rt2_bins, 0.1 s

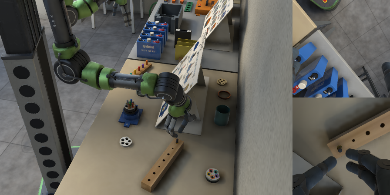R 473 -345 943, -5 -8 -100, -85 -52 8, 14, tips 0 -16 146, 12 15 146, -12 14 146. L 272 420 1042, 0 0 -100, -51 86 0, 126, tips 0 75 145, 12 -74 147, -12 -74 147. Base. Camera 303 -1180 1802, 5 77 -64, 100 -7 0

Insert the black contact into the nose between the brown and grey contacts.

0 129 128 121 126 128 128 226 128 128 128 128 128 128 128 128 128 128 128 128 128 128 128 0 128 128 128 128 128 128 128 128 128 128 128 128
